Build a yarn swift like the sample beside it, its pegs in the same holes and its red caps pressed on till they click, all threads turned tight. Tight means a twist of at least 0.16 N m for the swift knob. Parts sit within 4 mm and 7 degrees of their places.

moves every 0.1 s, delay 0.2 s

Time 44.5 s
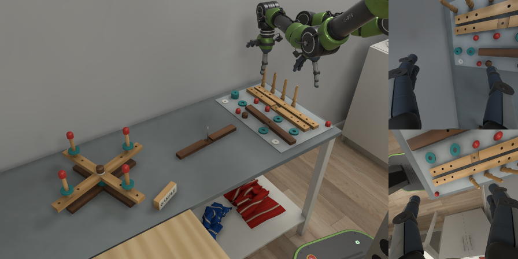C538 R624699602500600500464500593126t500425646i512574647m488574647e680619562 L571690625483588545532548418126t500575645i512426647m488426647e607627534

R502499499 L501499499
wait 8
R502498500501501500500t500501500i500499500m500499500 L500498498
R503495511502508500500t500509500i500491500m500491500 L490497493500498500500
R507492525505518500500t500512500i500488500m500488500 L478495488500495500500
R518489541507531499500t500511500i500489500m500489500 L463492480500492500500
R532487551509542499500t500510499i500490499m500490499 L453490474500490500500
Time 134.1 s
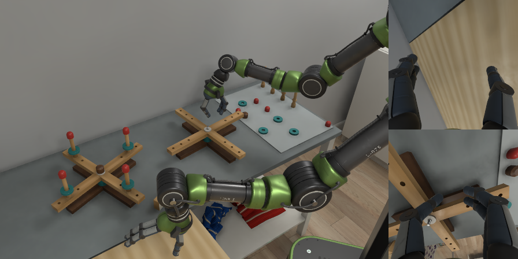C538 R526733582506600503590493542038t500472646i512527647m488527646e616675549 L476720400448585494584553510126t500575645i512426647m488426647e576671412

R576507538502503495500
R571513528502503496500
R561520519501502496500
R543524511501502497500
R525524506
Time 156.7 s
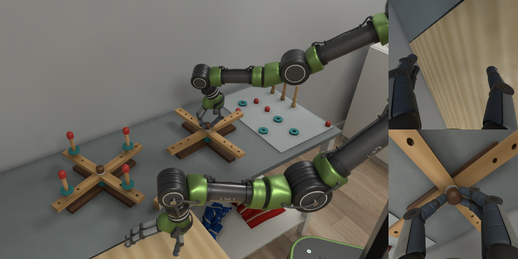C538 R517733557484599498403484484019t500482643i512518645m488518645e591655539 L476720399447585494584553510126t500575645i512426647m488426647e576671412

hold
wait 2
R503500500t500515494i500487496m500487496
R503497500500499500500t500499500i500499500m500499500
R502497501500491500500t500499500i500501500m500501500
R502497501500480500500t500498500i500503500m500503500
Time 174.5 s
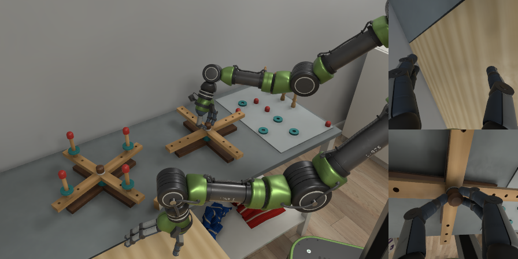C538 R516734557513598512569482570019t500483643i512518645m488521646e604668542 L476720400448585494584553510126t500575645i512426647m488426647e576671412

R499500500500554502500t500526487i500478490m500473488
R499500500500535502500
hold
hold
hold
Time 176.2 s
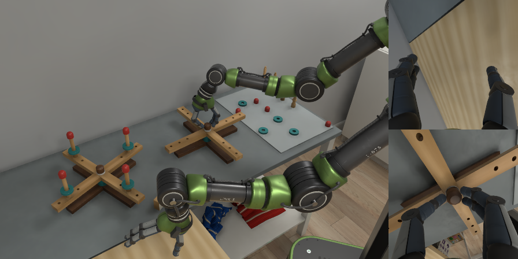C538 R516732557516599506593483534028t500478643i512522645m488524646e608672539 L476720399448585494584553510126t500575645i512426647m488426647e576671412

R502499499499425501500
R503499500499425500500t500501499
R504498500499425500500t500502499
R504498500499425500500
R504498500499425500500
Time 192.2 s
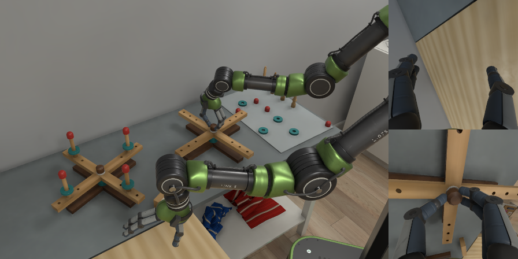C538 R522733556513599491580484442020t500482644i512518645m488520645e614665535 L476708400448585494584553510126t500575645i512426647m488426647e576660412

R503504501500563500500
R503503500501565500500
R503503500501566499500
R503503500501566499500
R503503499501566499500
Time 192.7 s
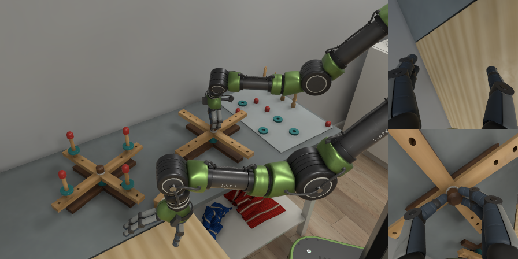C538 R523733556503599483519483403019t500482643i512518645m488520645e609662535 L476708400447585494584553510126t500575645i512426647m488426647e576660412

R503503499501566499500
R503503499501565499500
R503503499500565498500
R503503499500565498500
R503503498500566498500
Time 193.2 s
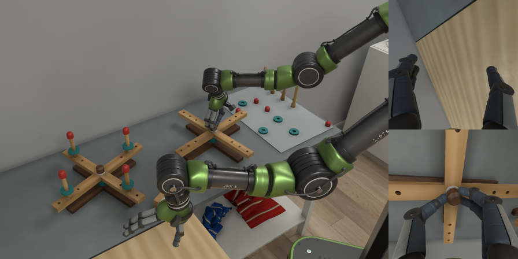C538 R523733556489599488436483425019t500482643i512517645m488519645e601655536 L476708400447585494584553510126t500575645i512426647m488426647e576660412

R503503498500566499500
R503503498500566499500
R503503498499566499500
R502504499499566499500
R502503499499566499500
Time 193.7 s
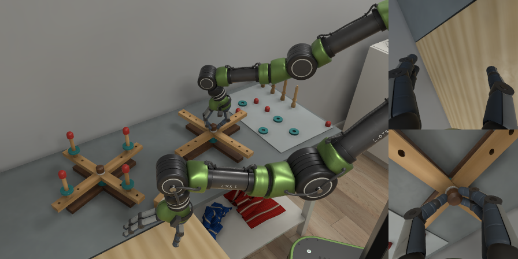C538 R523733555483599501401483503019t500482643i512517645m488520645e596649539 L476708399447585494584553510126t500575645i512426647m488426647e576660412

R502503499499566499500
R502504499498566500500
R502504500498566500500t500528486m500474489
R502504500498566500500
R502504501499566500500
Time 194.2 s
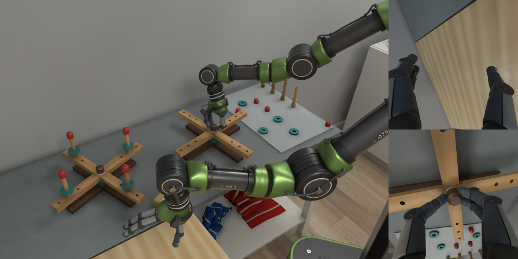C538 R522733554490599514440483578019t500482643i512517645m488520646e598651541 L476708399448585494584553510126t500575645i512426647m488426647e576660412

R502504501499565500500
R502505501499561501500
R502505501498555501500
R502506501498547501500
R503506501499540501500
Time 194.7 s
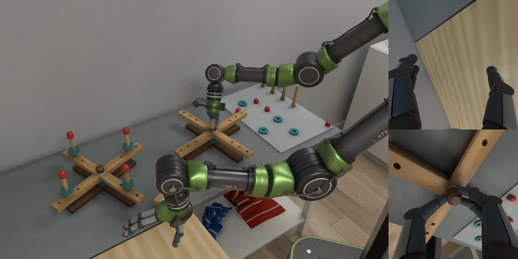C538 R522733554504599517522483596019t500482643i512517645m488519645e606658541 L476709399448585494584553510126t500575645i512426647m488426647e576660412

R503506501499532500500
R503506501499526500500
R503506501499520500500
R503506500500515501500
R504506500500510501500
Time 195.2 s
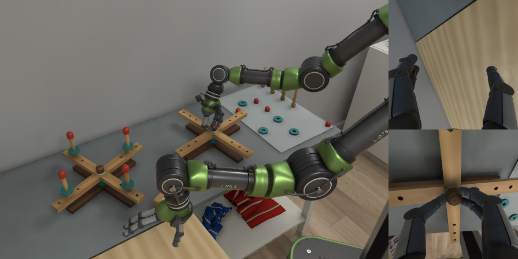C538 R522733555511599511568484571019t500482643i512517645m488520645e610662540 L476708399447585494584553510126t500575645i512426647m488426647e576660412

hold
hold
hold
hold
hold
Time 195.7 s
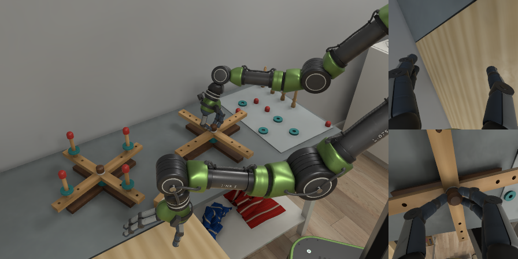C538 R522733555512599510577484562019t500482643i512517645m488520645e612663539 L476708400447585494584553510126t500575645i512426647m488426647e576660412

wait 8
Rt500527486i500476489m500473488
hold
hold
R502502500t500514495i500488496m500486496
R502499500t500501500i500500501m500500501
R501498500t500499500i500502500m500501500
R501497500t500498500i500503500m500502500
R502490500t500497500i500503500m500503500
R502482500t500497500i500503500m500503500
R502478500500500500500t500497500m500503500
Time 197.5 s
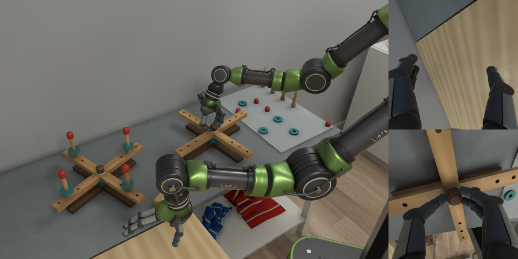C538 R522733555513599510577484561024t500480644i512520646m488522646e612663539 L476708400448585494584553510126t500575645i512426647m488426647e576660412

R501479500t500497500i500504500
R501485500t500497500i500504500m500502500
Rt500497501
Rt500497501
hold
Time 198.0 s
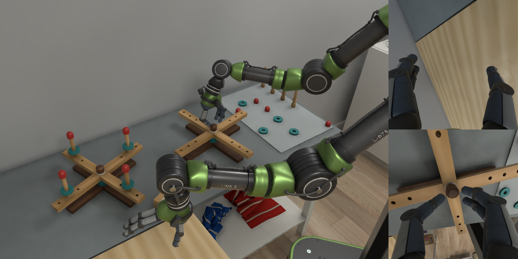C538 R522726555512599510577484561032t500475644i512524646m488525646e613664539 L476708399448585494584553510126t500575645i512426647m488426647e576660412

Ri500501501m500501501
hold
Rt500499501
Rt500492503i500507502m500507502
Rt500478505i500522504m500522504
Rt500465502i500537502m500535502
Rt500461498i500538499m500536499
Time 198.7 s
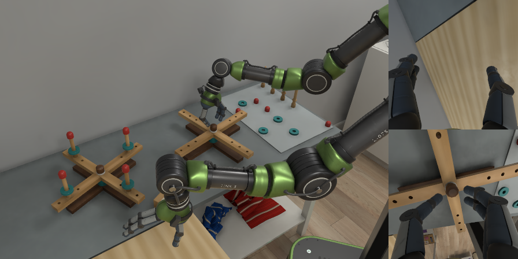C538 R522726555513599510577484561044t500469647i512530648m488530648e613664539 L476708400448585494584553510126t500575645i512426647m488426647e576660412

Rt500472496i500529496m500529496
Rt500484496
hold
Ri500502499
Rt500503499i500496499m500497499
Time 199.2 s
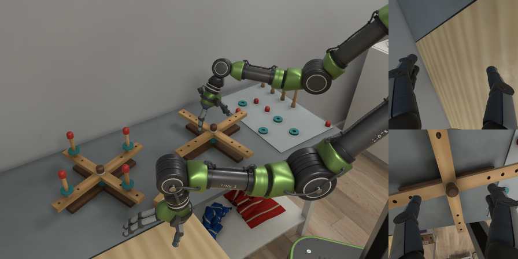C538 R522726555513599510577484561126t500426646i512573647m488573647e613664539 L476708400448585494584553510126t500575645i512426647m488426647e576660412

Rt500512500i500488500m500488500
Rt500512500
Rt500512500i500489500m500489500
Rt500511499i500490499m500490499
Rt500511500i500490500m500490500
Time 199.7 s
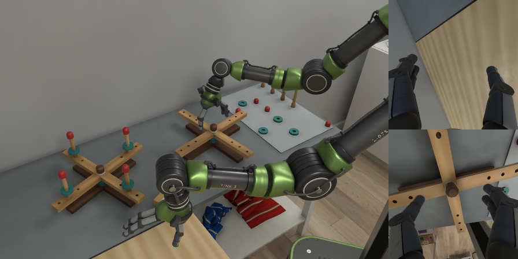C538 R522726555513599510577484561109t500436646i512563647m488563647e613664539 L476708400448585494584553510126t500575645i512426647m488426647e576660412

R503499501t500512500i500489500m500489500
R512499504499500501500t500513497i500488499m500488499
R525499508t500512494i500489496m500489496
R543500514498500503500t500513488i500489491m500488491
R558500519497501503500t500512486i500487485m500487485
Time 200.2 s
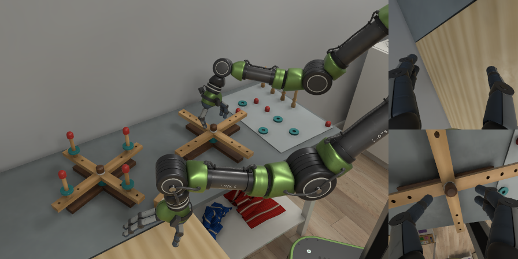C538 R523725555512599509577485561075t500454644i512547646m488547646e614664539 L476709400448585494584553510126t500575645i512426647m488426647e576660412

R568500523497501504500t500505498i500497500m500497500
R573500525497501504500t500511497i500491498m500492498
R576500525497501504500t500502497i500497495m500497495
R576501525497501504500t500509495i500492495m500492495
R575503524497501504500t500514492i500489495m500489495
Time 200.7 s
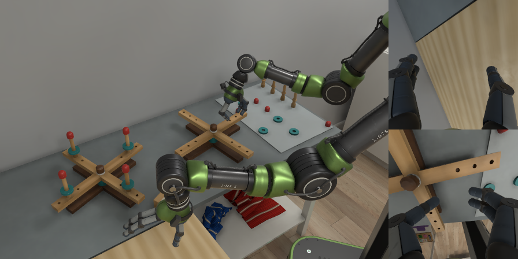C538 R546726564507600506579491561047t500469634i512533639m488533639e634675538 L476708400447585494584553510126t500575645i512426647m488426647e576660412

R572507523497500504500t500498498i500503499m500503499
R563514520497500503500t500493500i500503497m500503497
R551520516498500502500
R533523510498501502500
R518522506
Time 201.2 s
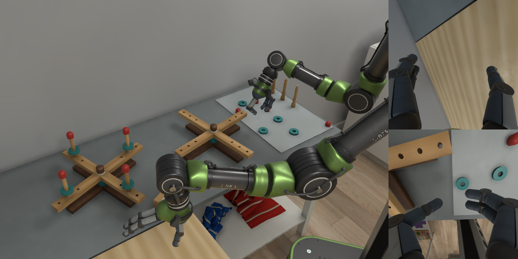C538 R574729573501600501579499561041t500471629i512529632m488529632e656680533 L476708400447585494584553510126t500575645i512426647m488426647e576660412

R508516503
hold
R502503500
hold
hold
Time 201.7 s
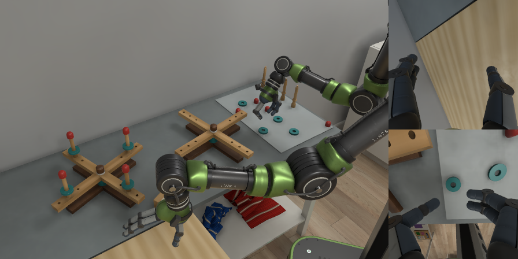C538 R580735575500600500580500560045t500468630i512531631m488531631e660681530 L476708400448585494584553510126t500575645i512426647m488426647e576660412

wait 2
R501502500e499503501 L501501500e498502500
R501509500e499510501 L501508500e498508500
R501518500e499518501 L501517500e498517500
R501526500e499524501 L501526500e499523500
R501531500e499527501 L501531500e499526500
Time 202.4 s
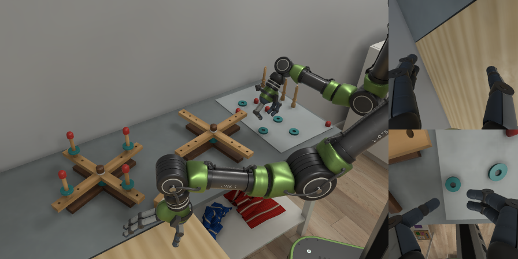C538 R580736575500600500580500560045t500468630i512531631m488531631e660682530 L476709400448585494584553510126t500575645i512426647m488426647e576660412

R501531500e499528501 L501531500e499527500
R501528500e499528501 L501527500e499527500
R501521500e499527501 L501519500e498526500
hold
L501504500
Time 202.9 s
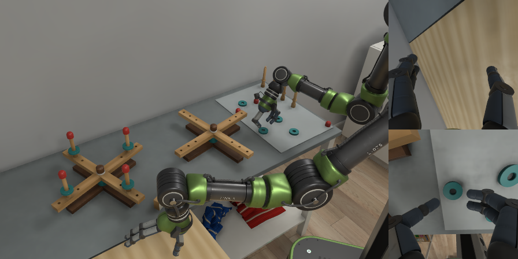C538 R580748575500600500580500560045t500468630i512531631m488531631e660692530 L476721400448585494584553510126t500575645i512426647m488426647e576671412

hold
hold
hold
R500504500
R500508501501499500500
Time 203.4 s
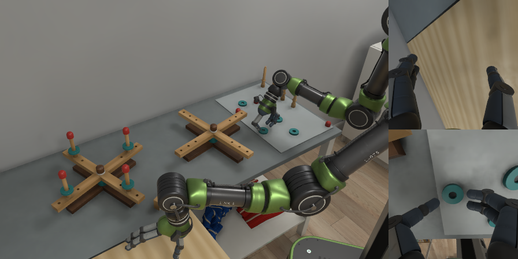C538 R580751575500600500580500560045t500468630i512531631m488531631e660697530 L476724400447585494584553510126t500575645i512426647m488426647e576675412

R500511501
R500510500
R501507500500500500500
hold
R501501500
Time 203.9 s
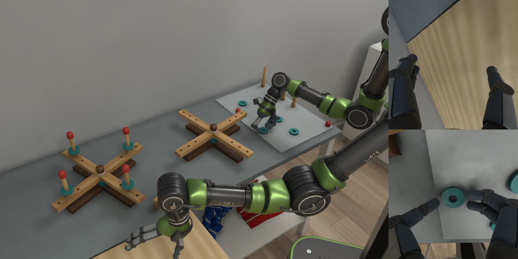C538 R580754575500600500579500561045t500468630i512531631m488531631e660697530 L476724400448585494584553510126t500575645i512426647m488426647e576675412

hold
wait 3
Rt500509500i500495500m500495500
Rt500510500
Rt500505500i500495500m500495500
Rt500502500i500495500m500498500
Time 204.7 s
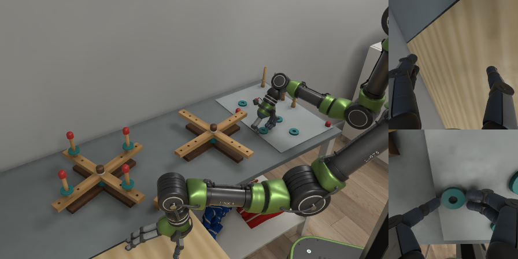C538 R580755575500600500580500561040t500471630i512529631m488529631e660697530 L476724400448585494584553510126t500575645i512426647m488426647e576675412

Rt500504498i500497499m500497499
hold
Rt500505498m500497499
Rt500504499i500497499
Rt500504499i500496499m500496499
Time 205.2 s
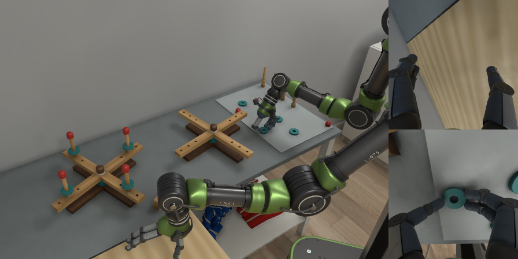C538 R580754575500600500580500561031t500477628i512526631m488526631e660697530 L476724400447585494584553510126t500575645i512426647m488426647e576675412

R501498500
R502487501500502500500t500505498i500495498m500495498
R503472504500505500500t500506498
R508453513500509500500t500507497i500494498m500494498
R514441525500513500500
R522439540500515500500t500508496
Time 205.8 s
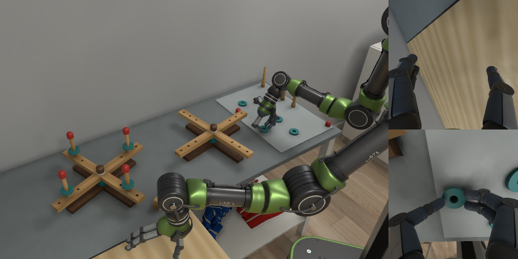C538 R580751576500600500581500559031t500477629i512525631m488526631e660697530 L476724400448585494584553510126t500575645i512426647m488426647e576675412

R529445553500517500500t500509496i500493498m500493498
R535456564500517500500i500493497m500493497
R539466570500517499500t500510495i500492497m500492497
R541474574500517499500
R542480576500518499500t500511495m500491497
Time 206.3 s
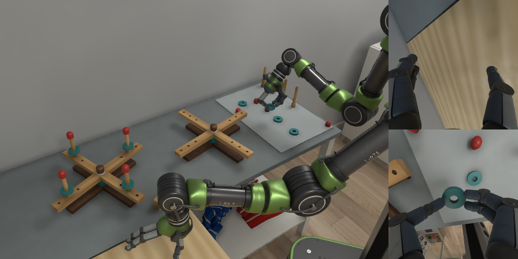C538 R588730591499600500591501542031t500477629i512526631m488526631e658696535 L476724400448585494584553510126t500575645i512426647m488426647e576675412

R542486576501518499500t500511494i500491496
R542490575501517500500
R539494570501516500500t500513493i500490496m500490496
R534497562501514500500
R527500547501511499500
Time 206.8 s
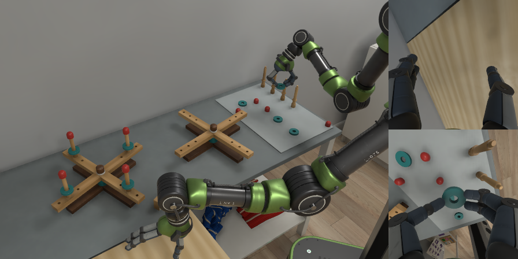C538 R603722622500600500598500519031t500477629i512526631m488526631e655693550 L476724400447585494584553510126t500575645i512426647m488426647e576675412

R519502532501507499500t500514492i500489495m500489495
R511502518i500488495m500488495
R506501508501502500500t500515492
Rt500515491m500487495
R501499500
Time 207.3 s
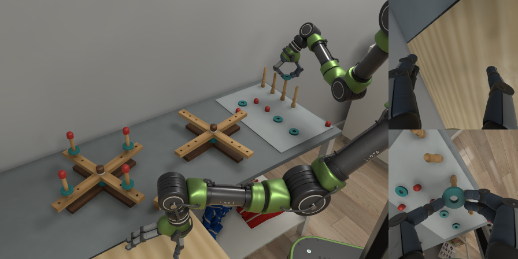C538 R613722640500600500600500505031t500477629i512526631m488526631e655689561 L476724400447585494584553510126t500575645i512426647m488426647e576675412

hold
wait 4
R500500498
hold
hold
hold
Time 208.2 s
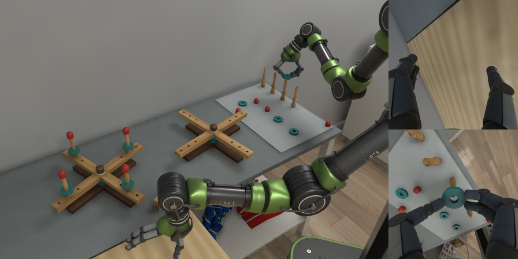C538 R614722641500600501600500504031t500477629i512526631m488526631e655689562 L476724400447585494584553510126t500575645i512426647m488426647e576675412

hold
R500502500499500501500
R500504500498500503500
R500507500
R500509499
R500511499
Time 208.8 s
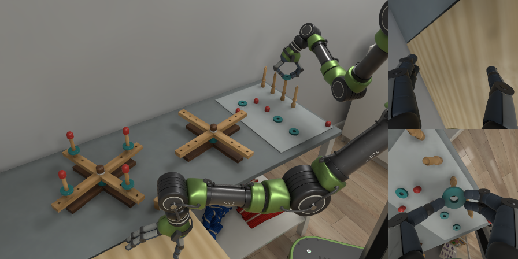C538 R613723641499600500600501504031t500477629i512526631m488526631e655689562 L476724400447585494584553510126t500575645i512426647m488426647e576675412

R501513499
R501519499
R501527499
R501534500
R501536500
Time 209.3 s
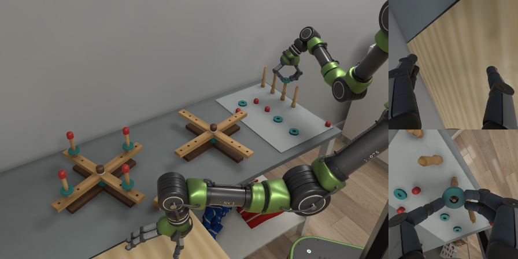C538 R613728641498600499600502504031t500477629i512526631m488526631e656689561 L476724400447585494584553510126t500575645i512426647m488426647e576675412

R501533499
R501527499
R501517499
R501509499
hold
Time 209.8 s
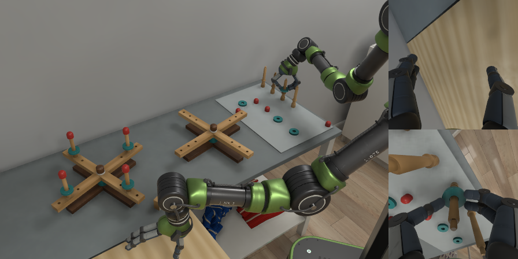C538 R613741641498600499600502504031t500477629i512526631m488526631e656690559 L476724400447585494584553510126t500575645i512426647m488426647e576675412

hold
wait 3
Rt500508496i500494498m500493498
Rt500501500i500499500m500499500
Rt500498500i500502500m500502500
R500497499t500497500i500503500m500503500
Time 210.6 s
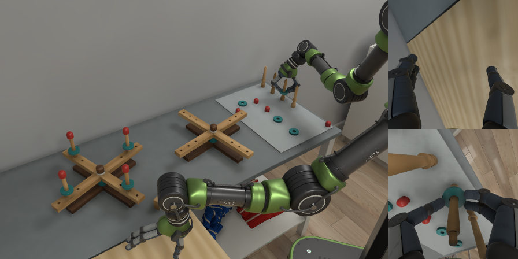C538 R613744641498600499600502504031t500477629i512526631m488526631e656690559 L476724400447585494584553510126t500575645i512426647m488426647e576675412

R500485499500499500500t500495500i500505500m500505500
R500470497500497500500t500492501
R501450490501494500500
R501438478501492500500
R501444457500491499500
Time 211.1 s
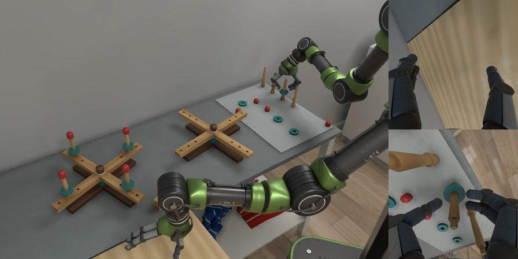C538 R613738640498600499600502506041t500471629i512530631m488530631e656690559 L476724400447585494584553510126t500575645i512426647m488426647e576675412

R501459437500490499500
R502476422500489499500
R502488414500489499500
R502495411499489499500
R502500410499489499500
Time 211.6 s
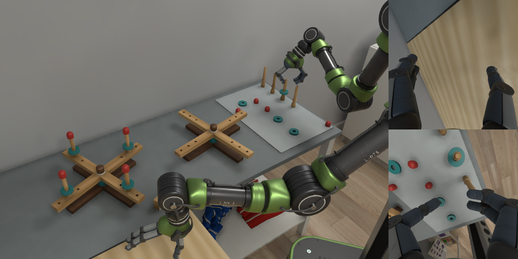C538 R613721620499600500598501519045t500468630i512531631m488531631e658693549 L476724400447585494584553510126t500575645i512426647m488426647e576675412

R502507411499489500500
R502517415499489500500
R502536429499489500500
R502554446499489500500
R502564465500490500500
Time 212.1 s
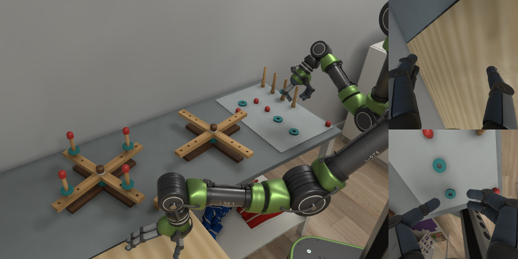C538 R614723586500600500594500533045t500468630i512531631m488531631e667697522 L476724400448585494584553510126t500575645i512426647m488426647e576675412

R502565480500491500500
R502554491500494500500
R502541496500496500500
R501524498
R501512499
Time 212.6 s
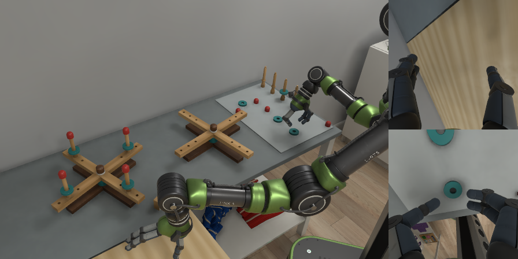C538 R614746574500600500590500544045t500468630i512531631m488531631e676695509 L476724400447585494584553510126t500575645i512426647m488426647e576675412

hold
hold
hold
hold
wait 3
R501500501
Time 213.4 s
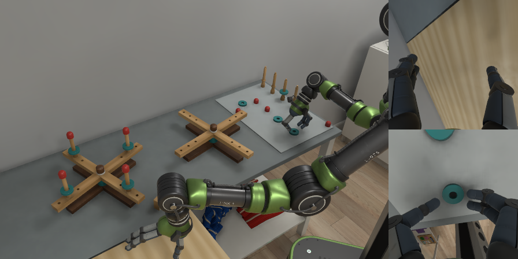C538 R614751574500600500589500546045t500468630i512531631m488531631e676695509 L476724400448585494584553510126t500575645i512426647m488426647e576675412

hold
hold
R501504501
R501508501
R501511501
R501510501
R501507500
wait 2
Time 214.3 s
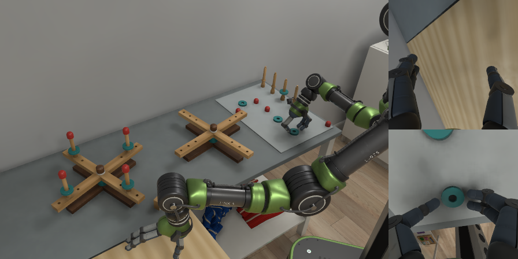C538 R615754574500600500589500546045t500468630i512531631m488531631e676695509 L476724400448585494584553510126t500575645i512426647m488426647e576675412

hold
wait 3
Rt500505500i500495500m500495500
hold
Rt500505500i500495500m500495500
Rt500505500i500495500m500494500
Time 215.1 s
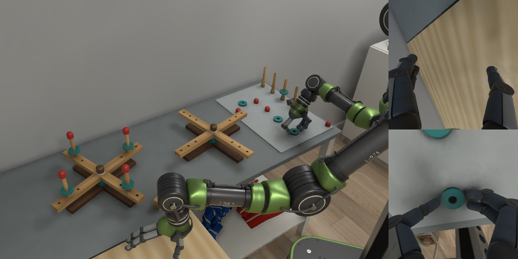C538 R614755574500600500589500546041t500470630i512529631m488529631e676695509 L476724400448585494584553510126t500575645i512426647m488426647e576675412

Rt500505500i500495500m500495500
Rt500504499i500497499m500497499
Rt500503498
Rt500504498i500496498m500495498
Rt500505498
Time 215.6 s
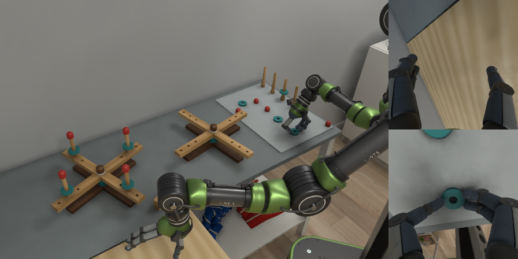C538 R614754574500600500589500546031t500476629i512524631m488525631e676695509 L476724400447585494584553510126t500575645i512426647m488426647e576675412

R501499500i500495498
R501488501500502500500t500506498m500494498
R501473503500505500500i500494498
R503454510500510500500t500507497m500494498
R505441519500515500500
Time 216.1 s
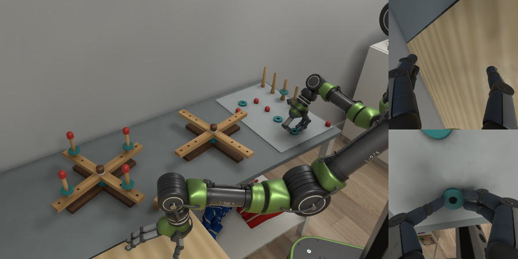C538 R614753574500600500589500545030t500476629i512523631m488524631e676695509 L476724400448585494584553510126t500575645i512426647m488426647e576675412

R508438534500518500500t500509496i500494497m500493497
R510441548500520500500
R513452561500521500500
R515462570500521500500t500510495i500492497m500492497
R517473575500521500500
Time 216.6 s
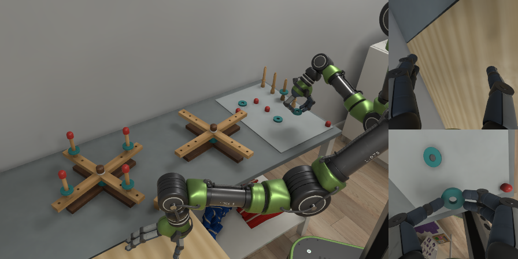C538 R616731586500600500597500524030t500476629i512523631m488524631e672696513 L476724399447585494584553510126t500575645i512426647m488426647e576675412

R518481576500521500500t500512495m500491497
R517488571500519500500
R515493563500516500500t500513494i500491496m500490496
R511498548501512499500
R508502533501509499500t500513493i500489495m500489495
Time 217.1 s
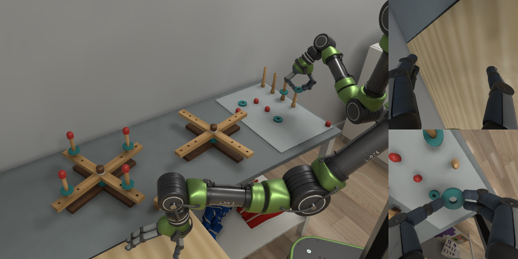C538 R622722614500600499600500496030t500476629i512523631m488524631e663696535 L476724400447585494584553510126t500575645i512426647m488426647e576675412

R505503518t500514492m500488495
hold
Rt500515492i500488495m500487495
hold
R501499500t500516491i500487494m500487494
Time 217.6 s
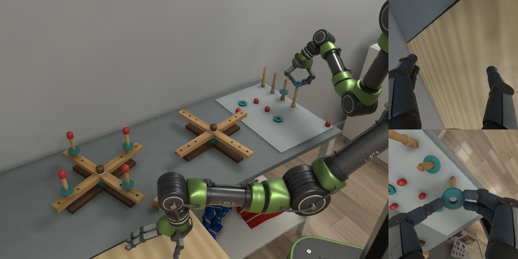C538 R624722625500600500599500487030t500476629i512523631m488524631e661695544 L476724400447585494584553510126t500575645i512426647m488426647e576675412

hold
Rt500517490m500486494
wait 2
R501502500501500502500
R500505500502500503500
R500508500
R500510499
R501511499
R501513499
